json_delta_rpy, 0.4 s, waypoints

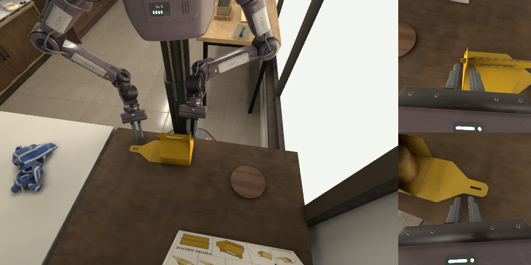R 222 -225 41, 66 7 -74, 11 -99 0, 13. L 318 26 143, 65 -17 -74, -25 -97 0, 18. Base. Camera 803 -3 833, -57 7 -82, 13 99 -1

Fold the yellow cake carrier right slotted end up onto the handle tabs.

{"right": {"position": {"x": 0.5, "y": -1.0, "z": -2.1}, "rotation": {"roll": 0.0, "pitch": 0.1, "yaw": -0.5}}, "left": {"position": {"x": -0.1, "y": -0.3, "z": 0.0}}}
